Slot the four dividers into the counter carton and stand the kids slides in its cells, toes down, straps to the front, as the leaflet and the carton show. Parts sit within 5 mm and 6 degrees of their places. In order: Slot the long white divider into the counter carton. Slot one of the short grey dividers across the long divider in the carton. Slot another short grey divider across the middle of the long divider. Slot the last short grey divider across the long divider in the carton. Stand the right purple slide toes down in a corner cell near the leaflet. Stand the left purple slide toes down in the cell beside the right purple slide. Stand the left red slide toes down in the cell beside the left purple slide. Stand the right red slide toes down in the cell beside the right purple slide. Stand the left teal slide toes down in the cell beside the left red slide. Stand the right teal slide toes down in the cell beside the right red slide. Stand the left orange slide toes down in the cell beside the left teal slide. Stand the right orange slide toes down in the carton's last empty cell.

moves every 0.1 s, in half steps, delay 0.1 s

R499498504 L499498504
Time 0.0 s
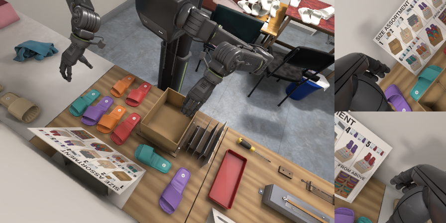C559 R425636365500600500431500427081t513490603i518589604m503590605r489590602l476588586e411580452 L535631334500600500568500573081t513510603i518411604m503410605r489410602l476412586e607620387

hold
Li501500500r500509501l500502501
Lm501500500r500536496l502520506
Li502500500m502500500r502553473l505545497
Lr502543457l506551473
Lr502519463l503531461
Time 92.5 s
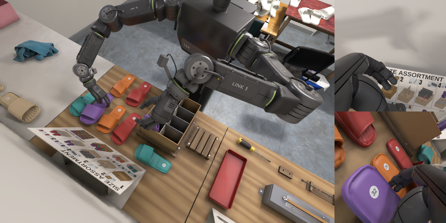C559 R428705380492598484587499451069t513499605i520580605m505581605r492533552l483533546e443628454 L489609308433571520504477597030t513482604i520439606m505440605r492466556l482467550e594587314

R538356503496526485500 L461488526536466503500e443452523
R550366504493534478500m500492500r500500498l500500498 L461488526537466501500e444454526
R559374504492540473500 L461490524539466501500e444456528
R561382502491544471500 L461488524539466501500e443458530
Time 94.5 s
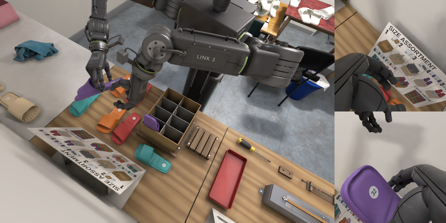C559 R454628345523584451478456413069t513499605i520580605m505581605r492534548l482534543e443592460 L472605318422559520466432565030t513482604i520439605m505440605r492466556l482468550e573570326

R498432380488546474500
R497438392489542477500
R498450413490534481500
R499468444493524488500
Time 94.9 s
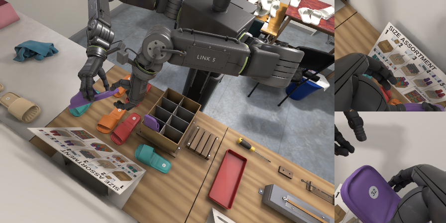C559 R454619327522579443455456422069t513499605i520580605m505581605r492534548l482534543e443593445 L472605318422559520466432565030t513482604i520439605m505440605r492466556l482468550e573570326

hold
hold
R500496498 L503498503
hold
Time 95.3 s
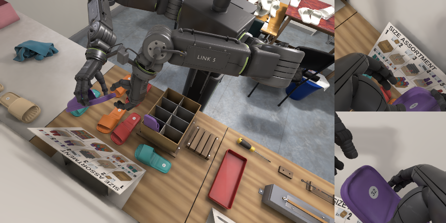C559 R454617324520577440449456426069t513499605i520580605m505581605r492534548l482534543e444594442 L472605318421559520466432565030t513482604i520439605m505440605r492466556l482468550e574570326

hold
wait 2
L504498501
L506498499
hold
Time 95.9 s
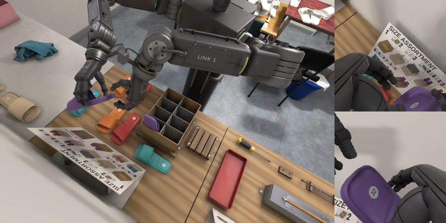C559 R453617324520577440449456426069t513499605i520580605m505581605r492534548l482534543e444594442 L472605318422559520466432565030t513482604i520439605m505440605r492466556l482468550e574570326

Rt502517500i498491500r500501499l500501500
hold
hold
hold
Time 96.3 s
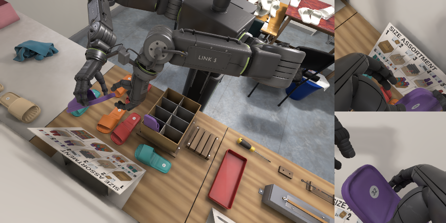C559 R453617324520577440449456426069t514499604i519580605m505581605r492535547l482535543e444594442 L472605318422559520466432565030t513482604i520439605m505440605r492466556l482468550e574570326

Rt500517500i500491501r499501500
L498500501499498498500
L488500505496498491500
L475506510493496486500e449486533
L464516514494496484500e435486540
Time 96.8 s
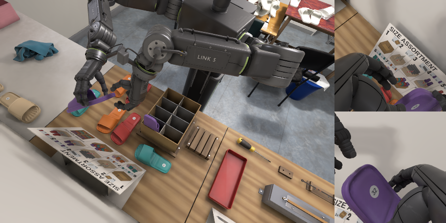C559 R454617323520577440449456426069t514499604i520580605m505581605r491536547l482535543e444594442 L472605318423561519464433565030t513482604i520439605m505440605r492466556l482468550e571569328

Rt499517500l500500499 L457524514493496488500t500496500i500504500m500504500
L457528514
L467526510t500496500i500504500m500505500
L480518505t500496500i500504500m500505500
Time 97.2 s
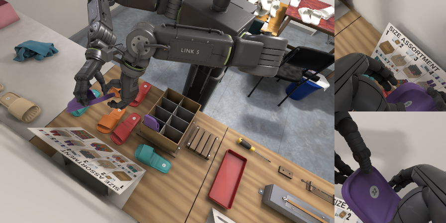C559 R453617324520577440449456426069t513499604i520580605m505581605r491536547l481535543e443594442 L465609320427566516458438566024t513479604i520443605m505443605r492466556l482468550e562569332

L493510502500500500500i500504500m500505500
Lt500497500i500504500m500505500
Lt500497500i500504500m500505500
Lt500497500i500504500m500505500
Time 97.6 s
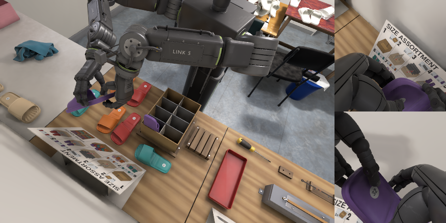C559 R453617324520577440449456426069t513499604i520580605m505581605r491536547l481535542e443594442 L463610320427566516458438566015t513475604i520447605m505449605r492466556l482468550e561570333

Lt500496500i500504500m500505500
Lt499500500i500505500m499500500
Rt500509501i500495501m500495500 Lt500501500i500505500m500499499
Rt500501500i500499500m500499500 Lt500497500i500501500m500502499
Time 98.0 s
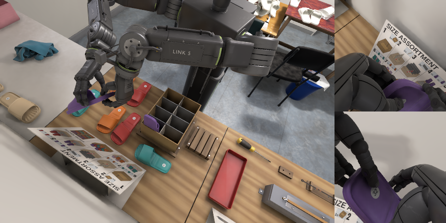C559 R453617324520577440449456426069t512499604i520580605m505581605r491536547l481535542e443594442 L463610320427566516458438566011t513475605i520452606m505451606r492466556l482468550e561570333

Rt500499500i500501500m500501500 Lt501490498i499502499m500505499r500500499l501499499
Rt500499500i500502500m500502500 Lt501484495i499504497m500508497r500500497l501500498
Rt500499500i500502500m500503500 Lt501483494i498507497m499508496l501500498
Rt500498500i500503500m500503500 Lr500500497l501500498
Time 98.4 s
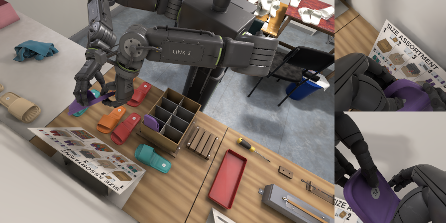C559 R453617324520577440449456426073t512497604i520582605m505583605r491536547l481535542e443594442 L463610320427566516458438566008t513473605i520452605m506453605r492466554l482467549e561570333

Rt501493499i500504500m500506500r500499502l500500502 Lm499508497l501500498
Ri500504500r500499503l500499502 Lr500500498l500500498
Ri500504500r501497504l501498505 Li499508497r500500498l500500498
Rr500499505l501499503
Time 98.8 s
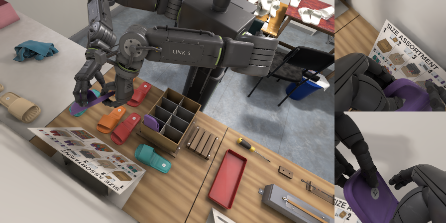C559 R453617324520577440449456426081t513491603i520587605m505589605r491535549l481534544e443594442 L463611320427566516458438566008t513472604i519452605m505453605r492466551l483467546e561570333

Rr500500504 Lm500508496r500500498l500500498
Rl500500501
Rr500500502l500500501
Rl500500501 Lr500499499l500499499
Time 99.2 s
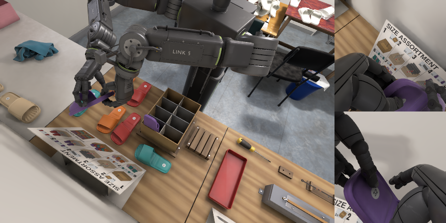C559 R453617324520577440449456426081t513490603i520587605m505589605r491534554l482533547e443594442 L463611320427566516458438566008t513473604i520452605m506453605r492467549l482467544e561570333

Rl500500501
Rr500500501l500500501
Rl501500501 Li499507498r499499499l500499499
Rl501500501
hold
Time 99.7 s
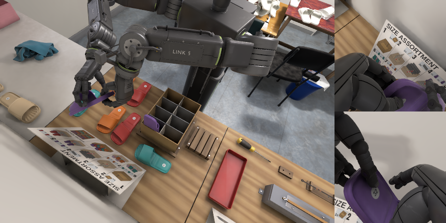C559 R453617324520577440449456426081t513490603i520587605m505589605r491534556l482533549e443594442 L463611320427566516458438566008t513473605i520452605m506453605r492465548l482466543e561570333

Rl500500501
Lt500484495m499508496r500499499
hold
hold
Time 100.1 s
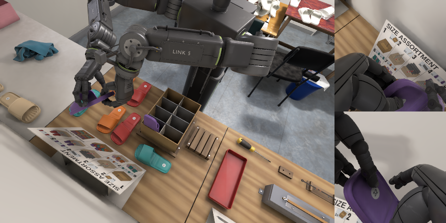C559 R453617324520577440449456426081t513490603i520587605m505589605r491534556l482533550e443594442 L463610320427566516458438566008t513473605i520453605m506453605r491464547l482465543e561570333

hold
hold
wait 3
R500486510
R495462530
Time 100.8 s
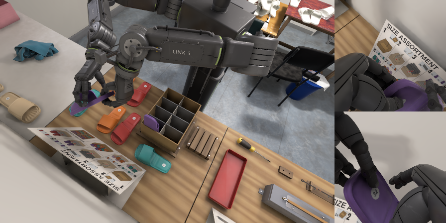C559 R453616324520577440449456426081t513490603i520587605m505589605r491534556l482533550e443594442 L463611320427566516458438566008t513473605i520453605m506453605r491464547l482465543e561570333

R490444557501498502500t500502501i500499500m500498500 L511504497498502500500
R491440586502490507500e502464579 L528516484495508497500
R499466605505480512500m500498500e501474597 L549524477491516494500
R515512607506470518500e501494599 L567524477484526488500
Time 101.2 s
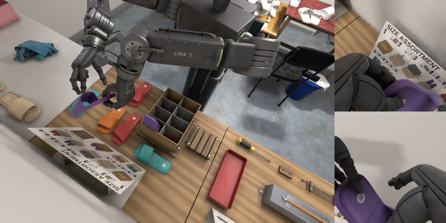C559 R451609335520578441453455424081t513491604i520583606m505587605r491534556l482533550e443590453 L466612318428568517460440569008t513473605i520453605m506453605r491464547l482465543e563570331

R529556602509462523500e499518590 L578520482481534483500
R539584594510456525500 L581516487478540480500
R542596590510454527500 L583514489477542478500
R542598588510454527500 L580514491477542478500
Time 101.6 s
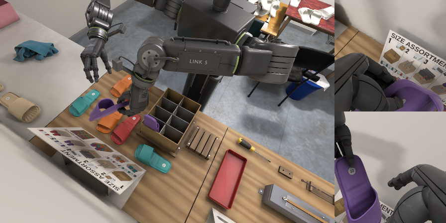C559 R456619350521584449475454415080t513492604i520583606m505587605r491534556l482533550e443593467 L478616316439576522469452582008t513473605i520453605m506453605r491464547l482465543e573569327

R542598588510454527500 L582514493477542478500e561492486
R542598588512454528500 L582514493476542480500
R543596586512452528500 L582514493476542480500
R543596585512452528500 L580514494476542480500
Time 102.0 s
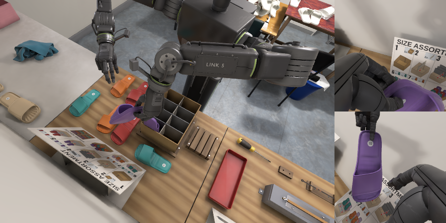C559 R461634364519589459503457410080t513492604i520583606m505587605r491534556l482533550e444601476 L490618315453585523484466593008t513473605i520453605m506453605r491464547l482465543e584568324

R541594584512452528500 L580514494477542478500
R541594584512452528500 L579514498477542478500
R541594584512452528500 L576514502477542478500
R543594585510452527500 L575516506477542478500e556500497
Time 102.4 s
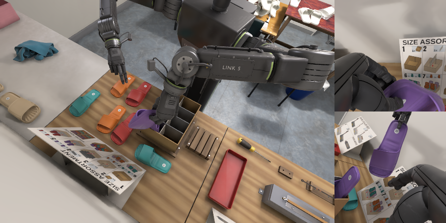C559 R467649377514594468531465412080t513492604i520583606m505587605r491534556l482533550e446607484 L503621314468592521503479598008t513473605i520453605m506453605r491464547l482465543e594568323

R543596586510452527500 L574516510477542478500
R541596586512454528500 L570518517477542478500
R543598586512454528500 L566518526477544478500
R542598588512454528500 L557518538476544480500
